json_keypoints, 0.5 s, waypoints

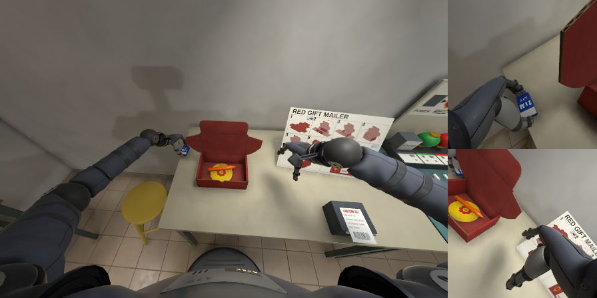R 447 -242 972, 0 0 -100, 98 20 0, 96, tips 15 -13 123, 24 106 124, 6 106 126, -10 40 66, -22 39 59. L 648 220 814, -6 -27 -96, -98 21 0, 51, tips 15 -14 124, 23 -80 125, 7 -80 126, -10 -41 57, -22 -42 52. Base. Head 0 50. Camera 128 0 1442, 64 0 -77, 0 -100 0
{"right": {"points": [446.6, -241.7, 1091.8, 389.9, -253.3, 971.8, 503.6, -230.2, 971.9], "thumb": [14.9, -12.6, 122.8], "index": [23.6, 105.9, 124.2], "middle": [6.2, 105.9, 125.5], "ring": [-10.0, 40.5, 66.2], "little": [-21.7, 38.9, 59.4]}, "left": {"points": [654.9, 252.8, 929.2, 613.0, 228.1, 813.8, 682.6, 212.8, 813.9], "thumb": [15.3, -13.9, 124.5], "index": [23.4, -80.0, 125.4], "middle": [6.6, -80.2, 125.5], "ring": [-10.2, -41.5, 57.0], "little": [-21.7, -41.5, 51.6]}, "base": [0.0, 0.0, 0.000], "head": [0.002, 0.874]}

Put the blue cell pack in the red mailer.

{"right": {"points": [446.1, -241.7, 1092.2, 389.5, -253.3, 972.1, 503.2, -230.2, 972.3], "thumb": [15.0, -12.6, 123.4], "index": [23.4, 106.3, 124.2], "middle": [6.2, 106.1, 125.5], "ring": [-10.1, 40.6, 65.5], "little": [-21.4, 38.8, 59.3]}, "left": {"points": [584.9, 252.6, 979.2, 550.7, 226.3, 863.8, 605.0, 214.4, 863.9], "thumb": [16.3, -29.2, 122.6], "index": [22.7, -73.0, 124.9], "middle": [6.0, -72.8, 124.0], "ring": [-10.4, -41.7, 56.9], "little": [-21.5, -41.9, 51.1]}, "head": [0.003, 0.872]}
